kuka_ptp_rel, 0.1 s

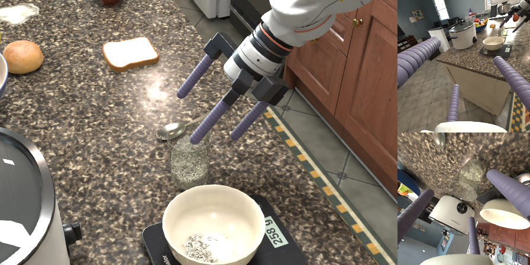R joints 150 15 -38 103 72 -30 15, 611 -583 130, 56 -11 -82, -81 15 -57, 116. L joints 102 61 74 127 -1 12 87, 608 32 229, 57 -81 -12, -82 -57 0, 116. Torso joints 732. Camera 902 76 735, -29 -69 -66, -92 38 1

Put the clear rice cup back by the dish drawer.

R: PTP_REL {A1 -0.88, A2 0.83, A3 0.40, A4 -1.06, A5 -0.11, A6 -0.34, A7 0.21}
L: PTP_REL {A1 0.01, A2 -0.09, A3 -0.02, A4 -0.06, A5 0.02, A6 0.02, A7 0.00}
